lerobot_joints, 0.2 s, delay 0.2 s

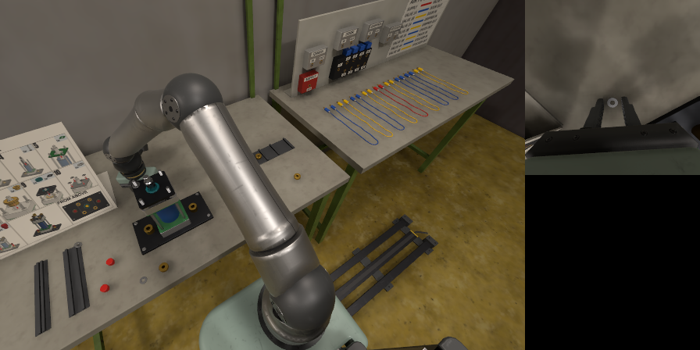R joints -2 49 27 89 -28 49 70, 585 205 12, 1 0 -100, -49 -87 0, 32. Torso joints 534. Base. Camera -3 110 679, 53 -33 -78, -53 -85 0
{"j1.pos": -2.4, "j2.pos": 49.1, "j3.pos": 27.4, "j4.pos": 89.0, "j5.pos": -28.1, "j6.pos": 48.6, "j7.pos": 69.6, "grip.pos": 29, "t1.pos": 533.8, "forward.pos": 0.0, "left.pos": 0.0, "turn_left.pos": 0.0}

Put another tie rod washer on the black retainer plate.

{"j1.pos": -2.4, "j2.pos": 49.2, "j3.pos": 27.4, "j4.pos": 88.9, "j5.pos": -28.1, "j6.pos": 48.6, "j7.pos": 69.6, "grip.pos": 14, "t1.pos": 533.8, "forward.pos": 0.0, "left.pos": -0.1, "turn_left.pos": 0.0}
